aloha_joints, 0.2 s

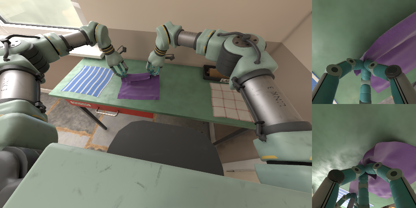R joints 96 -3 -103 57 -95 74 38, 606 128 820, 12 31 -94, -99 5 -11, 0, tips 0 -6 147, 9 5 146, -6 2 147. L joints 93 47 -99 76 -102 93 -86, 571 304 799, 0 -24 -97, 9 -97 24, 0, tips 0 8 147, 9 -4 146, -5 1 144. Torso joints 220. Base. Head 10 56. Camera 97 14 1244, 55 9 -83, 17 -99 0
[1.630, 0.828, -1.723, 1.332, -1.773, 1.622, -1.505, 0.00, 0.000, 0.008, 0.147, 0.009, -0.004, 0.146, -0.005, 0.001, 0.144, 1.675, -0.056, -1.796, 0.987, -1.652, 1.295, 0.669, 0.00, 0.000, -0.006, 0.147, 0.009, 0.005, 0.146, -0.006, 0.002, 0.147, 0.220, 0.000, 0.000, 0.000, 0.173, 0.976]

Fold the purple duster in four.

[1.651, 0.873, -1.717, 1.427, -1.787, 1.623, -1.444, 0.29, 0.000, -0.024, 0.124, -0.026, 0.015, 0.114, 0.027, 0.016, 0.114, 1.736, -0.067, -1.826, 1.060, -1.662, 1.359, 0.701, 0.30, 0.000, 0.024, 0.124, -0.025, -0.015, 0.113, 0.030, -0.018, 0.110, 0.220, 0.000, 0.000, 0.000, 0.172, 0.976]
